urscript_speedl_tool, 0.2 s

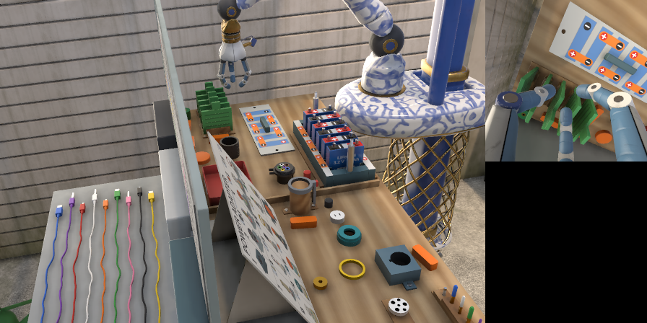R -65 698 1572, 0 100 5, 17 5 -98, 34, tips 0 -25 147, 21 12 147, -21 12 147. Base. Camera 838, -3 54 84, 100 5 0

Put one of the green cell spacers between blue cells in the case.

speedl(in_tool([-0.180, -0.164, -0.037, -0.11, 0.02, -0.03]), a=5)
rq_move(195)
set_thumb([0.000, 0.000, 0.000])
set_index([0.000, 0.000, 0.000])
set_middle([0.000, 0.000, 0.000])
set_base([0.000, 0.000, 0.00])
